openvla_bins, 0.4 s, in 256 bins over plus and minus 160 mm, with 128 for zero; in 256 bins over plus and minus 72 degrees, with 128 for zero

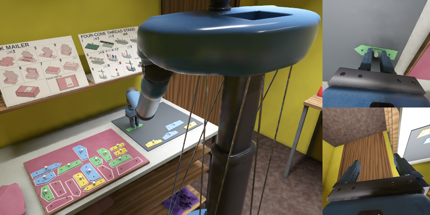R 466 -59 1545, -28 51 82, -86 26 -45, 94. L -172 113 1548, 2 89 46, -78 30 -55, 26. Base. Camera 846, -2 -89 -46

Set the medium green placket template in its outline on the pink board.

128 128 128 128 128 128 255 128 129 129 128 128 128 0 128 128 128
